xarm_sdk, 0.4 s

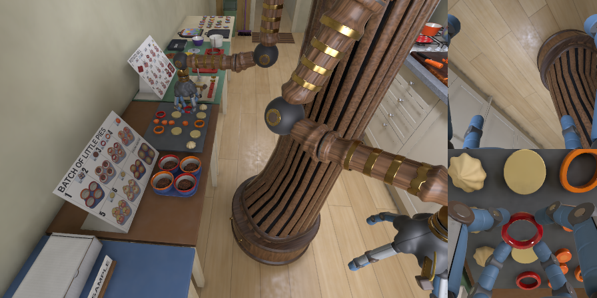R 415 -474 68, 1 0 -100, 94 34 0, 53, tips 0 -36 179, 36 0 179, 0 37 179, -38 0 178. L 110 589 223, 0 0 -100, 97 -25 0, 195, tips 0 110 179, 110 0 179, 0 -110 179, -110 0 179. Base. Camera 580 623 841, -23 -66 -72, -94 34 -1
right.set_servo_cartesian([415.1, -473.9, 67.6, 179.7, 0.1, 109.6])
right.set_gripper_position(232)
right.move_thumb(0.0, -36.4, 178.5)
right.move_index(36.2, 0.1, 178.5)
right.move_middle(0.0, 36.6, 178.7)
right.move_ring(-37.5, 0.0, 178.3)
left.set_servo_cartesian([109.9, 588.5, 223.5, 179.9, -0.1, 75.5])
left.set_gripper_position(850)
left.move_thumb(0.0, 109.7, 178.9)
left.move_index(109.8, 0.0, 178.8)
left.move_middle(0.0, -109.8, 178.8)
left.move_ring(-109.8, 0.0, 178.8)
base.move(0.0, 0.0, 0.0)

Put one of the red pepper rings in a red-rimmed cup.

right.set_servo_cartesian([435.9, -397.7, 94.1, 180.1, -0.2, 109.0])
right.set_gripper_position(167)
right.move_thumb(0.0, -32.3, 177.2)
right.move_index(29.2, 0.1, 176.1)
right.move_middle(0.1, 29.8, 176.3)
right.move_ring(-31.4, 0.0, 176.1)
left.set_servo_cartesian([109.7, 589.0, 223.2, 179.9, -0.1, 75.5])
